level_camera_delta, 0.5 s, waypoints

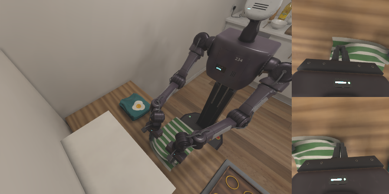R 10 874 400, -19 96 -19, -66 2 75, 2. L 125 876 262, -20 96 -17, -66 0 75, 8. Base. Camera 1725, -2 75 66, 100 3 0

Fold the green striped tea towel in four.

R485527488504500494498 L485526486507500492497 B500500500
